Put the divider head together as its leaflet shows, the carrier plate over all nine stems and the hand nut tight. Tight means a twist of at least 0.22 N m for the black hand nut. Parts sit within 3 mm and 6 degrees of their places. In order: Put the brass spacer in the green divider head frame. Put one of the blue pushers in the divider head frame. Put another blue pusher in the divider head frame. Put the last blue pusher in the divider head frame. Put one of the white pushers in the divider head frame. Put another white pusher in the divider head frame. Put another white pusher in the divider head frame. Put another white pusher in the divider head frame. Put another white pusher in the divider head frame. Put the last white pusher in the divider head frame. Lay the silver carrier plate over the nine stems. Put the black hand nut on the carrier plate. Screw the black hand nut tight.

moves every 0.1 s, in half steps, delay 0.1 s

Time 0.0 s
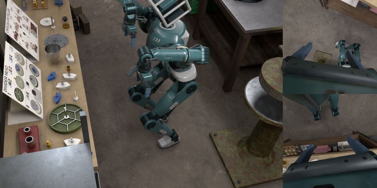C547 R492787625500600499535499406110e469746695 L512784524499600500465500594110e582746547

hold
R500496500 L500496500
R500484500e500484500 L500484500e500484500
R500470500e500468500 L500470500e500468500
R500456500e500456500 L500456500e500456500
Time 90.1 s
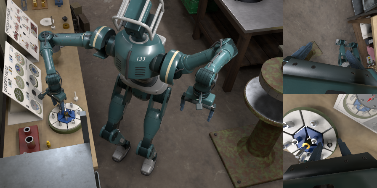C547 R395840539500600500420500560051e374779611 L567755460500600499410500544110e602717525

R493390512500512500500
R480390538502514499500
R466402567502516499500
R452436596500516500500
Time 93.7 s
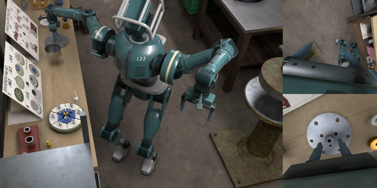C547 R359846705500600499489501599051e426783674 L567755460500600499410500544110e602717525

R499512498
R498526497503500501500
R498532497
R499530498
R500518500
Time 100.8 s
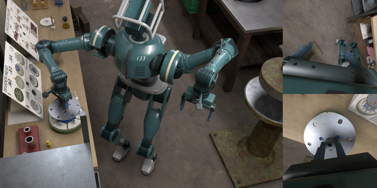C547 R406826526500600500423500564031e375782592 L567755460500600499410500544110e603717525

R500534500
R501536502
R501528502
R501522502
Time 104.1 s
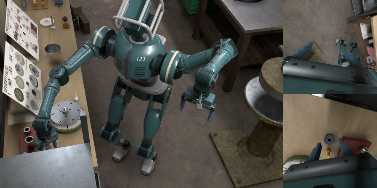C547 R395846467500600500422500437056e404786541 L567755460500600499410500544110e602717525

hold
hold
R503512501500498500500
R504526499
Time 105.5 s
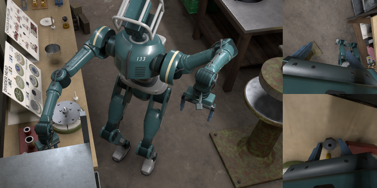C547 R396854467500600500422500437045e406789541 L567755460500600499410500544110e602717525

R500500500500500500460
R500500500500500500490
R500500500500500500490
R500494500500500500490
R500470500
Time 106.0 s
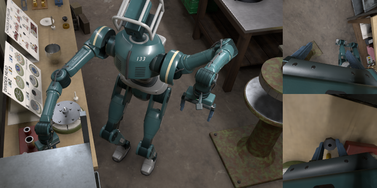C547 R396854467500600500422500437038e405789541 L567755460500600499410500544110e602717525

R500438500
R500406500
R499388503501498502500
R502388521501484502500
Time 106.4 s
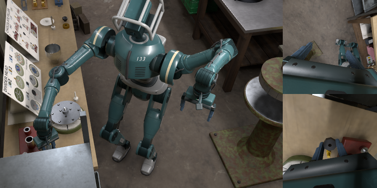C547 R396839467500600500423500437038e402781542 L567755460500600499410500544110e602717525

R506404544502464499500
R510432568502438499500
R512462581502418499500
R515484589502408499500
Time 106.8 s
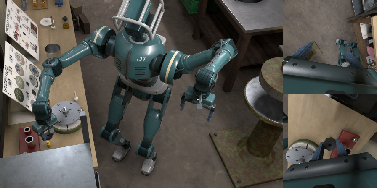C547 R397822475499600500440499420038e393776550 L567755460500600499410500544110e602717525

R516494594503404498500
R517500595503404498500
R517502595503404498500
R516504594502404499500
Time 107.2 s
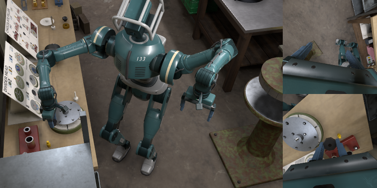C547 R400820496499600499512499401038e380777570 L567755460500600499410500544110e602717525

R514506592502406499500
R514510585502414499500
R513514571503424501500
R509520552503440501500
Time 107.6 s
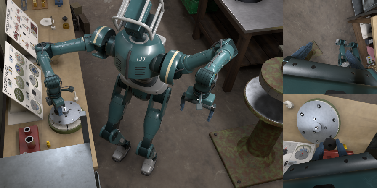C547 R403821514499600499568500427038e376778584 L567755460500600499410500544110e602717525

R507522534502456499500
R504516517502476499500
hold
R500502500
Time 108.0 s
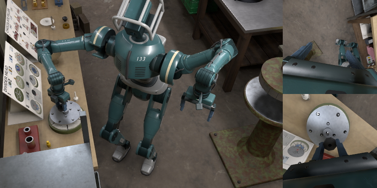C547 R404824521499600500585501448038e375779588 L567755460500600499410500544110e602717525

R499500498500500500500
hold
R501500502
R509502516
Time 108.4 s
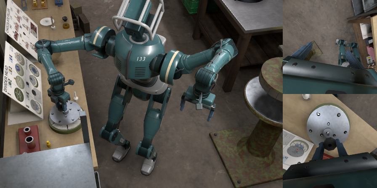C547 R404824521499600500585501448038e375779588 L567755460500600499410500544110e602717525

R514502527
R511504526
R507506517
R504508509
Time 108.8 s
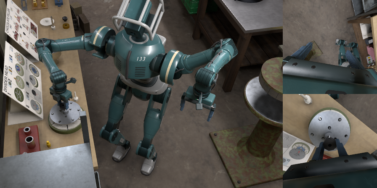C547 R406825525499600500585501448038e374779592 L567755460500600499410500544110e602717525

R502510503
R500512500
R500514500
hold
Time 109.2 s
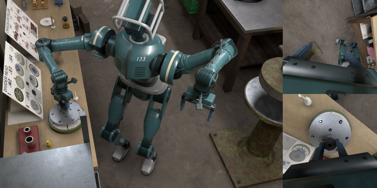C547 R407827526499600500585501448038e374780592 L567755460500600499410500544110e602717525

hold
hold
R500508500
R500516500500508500500
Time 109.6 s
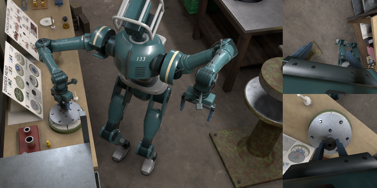C547 R407829526499600500585501448038e374780592 L567755460500600499410500544110e602717525

R500514500500550500500
R500506500500594500500e500500500
R500504500500620500500
R498504501500626500500
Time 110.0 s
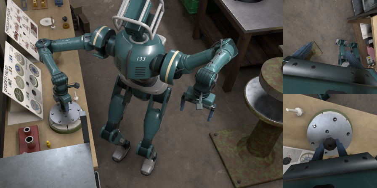C547 R407830526500600500545500410038e375780593 L567755460500600499410500544110e602717525

R498504501500624500500
R498504501500624500500
R498504501500624500500e500498500
R498504501500626500500
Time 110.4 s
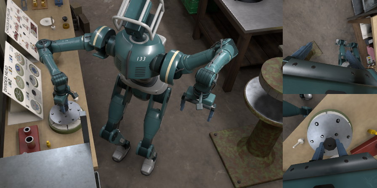C547 R407830526500600500459500409038e375781592 L567755460500600499410500544110e602717525

R498504501500626500500
R499504503500626500500
R499504503500626500500
R499504503501626502500
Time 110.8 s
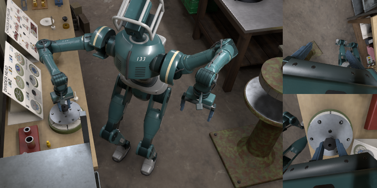C547 R407830525500600500406500465038e375782593 L567755460500600499410500544110e602718525

R499504503501624502500e500498500
R499504503500626500500
R499504503501626502500
R499504503501626502500
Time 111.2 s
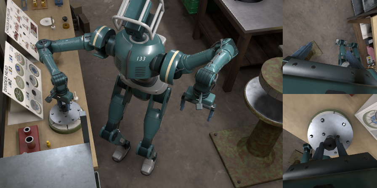C547 R407830525500600500414500551038e375782593 L567755460500600499410500544110e602717525

R501504502500626500500
R501504502501624502500
R501504502501624502500e498500501
R501504502500624500500
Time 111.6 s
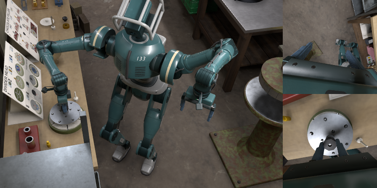C547 R407830526500600500498500600038e375783593 L567755460500600499410500544110e602717525

R501504502500624500500
R501504502500616500500
R501502502500576500500
hold
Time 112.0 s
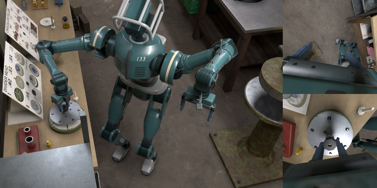C547 R407830526500600500564500577038e375783593 L567755460500600499410500544110e602717525

R500502500500506500500
hold
hold
R500504500500498500514
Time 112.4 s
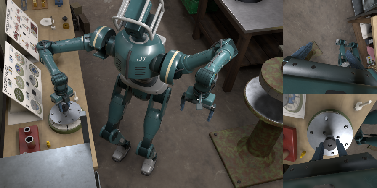C547 R407830526500600500569500573038e375784593 L567755460500600499410500544110e602717525

hold
hold
hold
R502498499500492500500
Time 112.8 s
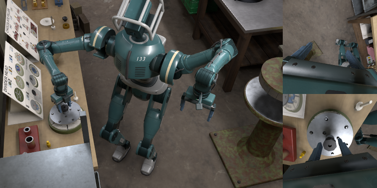C547 R407831526500600500568500573052e375784593 L567755460500600499410500544110e602717525

R500498500500454500500
R500500500500410500500
R500500500500386500500
R500500500500382500500e501494497
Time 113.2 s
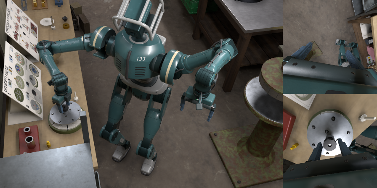C547 R407831526500600500522500598052e375784593 L567755460500600499410500544110e602717525

R500500500500384500500
R500500500500382500500
R500500500500382500500
R500500500500380500500
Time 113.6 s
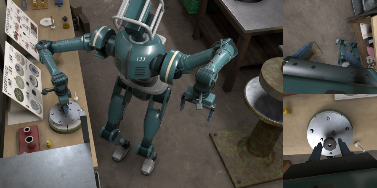C547 R407831526500600500451500587052e375783593 L567755460500600499410500544110e602717525

R500500500500382500500e498492501
R500500500500382500500
R500500500500382500500
R500500500500382500500
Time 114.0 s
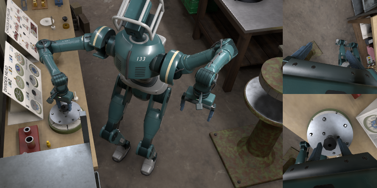C547 R407831526500600500401500510052e375782593 L567755460500600499410500544110e602717525

R500500500500382500500
R500500500500382500500
R500500500500382500500
R500500500500382500500e498492504
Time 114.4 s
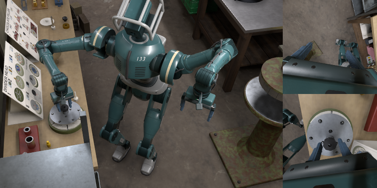C547 R407831526500600500420500440052e375782593 L567755460500600499410500544110e602717525

R500500500500382500500
R500500500500382500500
R500500500500382500500
R500500500500384500500
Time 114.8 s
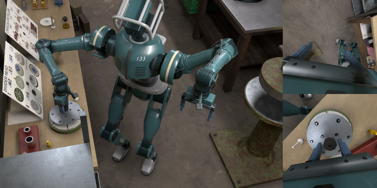C547 R407831526500600500502500400052e375781593 L567755460500600499410500544110e602717525

R500500500502382499500
R500500500502382499500
R500500500500384500500e498490501
R500500500500382500500
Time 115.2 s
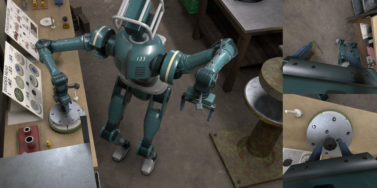C547 R407831526500600500576500435052e375780593 L567755460500600499410500544110e602717525

R500500500500382500500
R500500500500390500500
R500500500500428500500
R500500500500470500500
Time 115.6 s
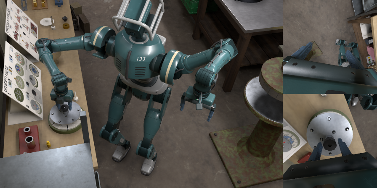C547 R407831526500600500600500501052e374780593 L567755460500600499410500544110e602717525

R500500500
hold
R500500500500502500460
R500500500500502500460
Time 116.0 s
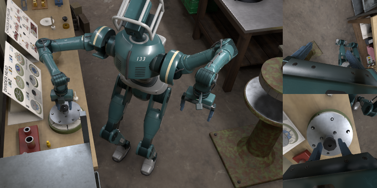C547 R407831526500600500600500504052e374780593 L567755460500600499410500544110e602717525

R500500500500500500460
R500500500500500500460
hold
hold
R500500500500508500500
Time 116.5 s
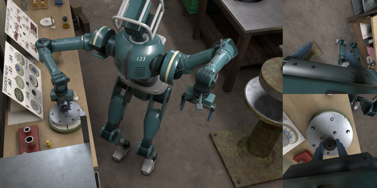C547 R407831526500600500600500503038e374780593 L567755460500600499410500544110e602717525

R500500500500546500500
R500500500501590502500
R500500500501612502500
R500500500500616500500
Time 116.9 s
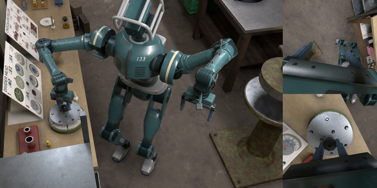C547 R407831526500600500592500462038e375781593 L567755460500600499410500544110e602717525

R500500500500618500500e500498500
R500500500501620502500
R498500501501618502500
R498500501500620500500
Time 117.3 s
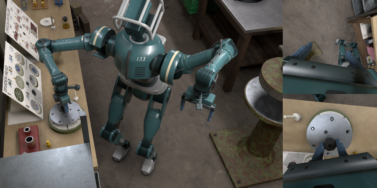C547 R407831526500600500533500405038e375781593 L567755460500600499410500544110e602717525

R498500501500618500500
R498500501501618502500
R498500501501618502500e498496501
R498500501500618500500
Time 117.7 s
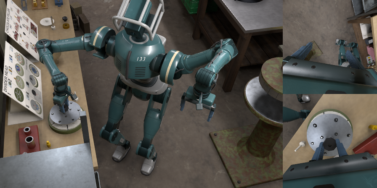C547 R407831526500600500451500413038e375781593 L567755460500600499410500544110e602717525

R499500503501618502500
R499500503501618502500
R499500503500618500500
R499500503500618500500
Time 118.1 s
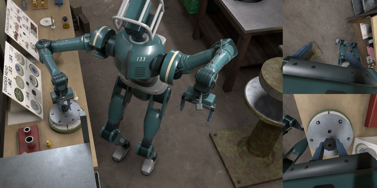C547 R407831525500600500402500479038e375782593 L567755460500600499410500544110e602717525

R499500503500618500500
R501500502500618500500e500500500
R501500502500618500500
R501500502500618500500
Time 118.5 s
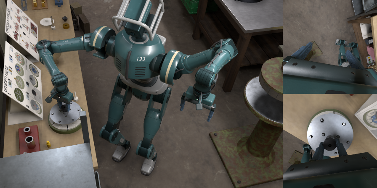C547 R407831525500600500414500551038e375783593 L567755460500600499410500544110e602717525

R501500502500620500500
R501500502500618500500e500500500
R501500502500618500500
R501500502500618500500
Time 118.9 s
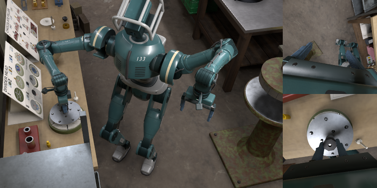C547 R407831526500600500492500600038e375783593 L567755460500600499410500544110e602717525

R501500502500618500500
R501500502500610500500
R501500502500570500500
R501500502500528500500
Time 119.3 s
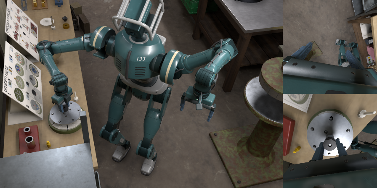C547 R407831526500600500565500576038e375784593 L567755460500600499410500544110e602717525

hold
R500500500500500500500
R500500500500500500514
hold
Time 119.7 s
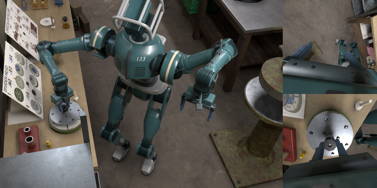C547 R407831526500600500569500572038e375784593 L567755460500600499410500544110e602717525

hold
hold
R500500500500492500500
R500500500500452500500e498492501
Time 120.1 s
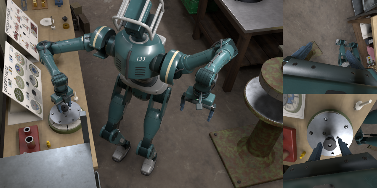C547 R407831526500600500569500572052e375784593 L567755460500600499410500544110e602717525

R500500500500410500500
R500500500500388500500
R500500500500382500500
R500500500500382500500
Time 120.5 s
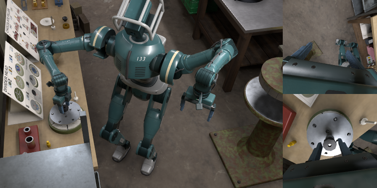C547 R407831526500600500523500597052e375783593 L567755460500600499410500544110e602717525

R500500500500382500500
R500500500500382500500
R500500500500382500500e498490501
R500500500500384500500
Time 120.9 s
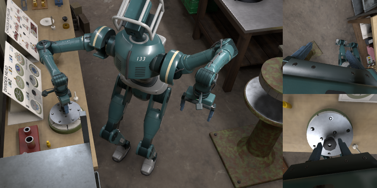C547 R407831526500600500434500575052e375783593 L567755460500600499410500544110e602717525

R500500500500384500500
R500500500500382500500
R500500500500382500500
R500500500500382500500
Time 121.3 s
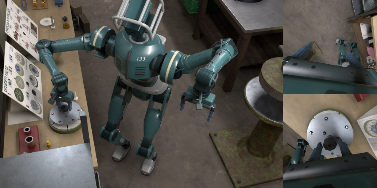C547 R407831526500600500401500511052e375782593 L567755460500600499410500544110e602717525

R500500500500382500500
R500500500500382500500
R500500500500384500500
R500500500502382499500e499490498
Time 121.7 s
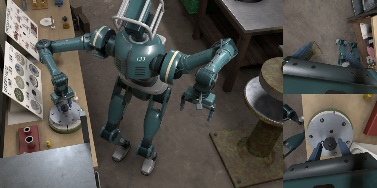C547 R407831526500600500425500434052e375782593 L567755460500600499410500544110e602717525

R500500500502382499500
R500498500500382500500
R500500500500382500500
R500500500500382500500
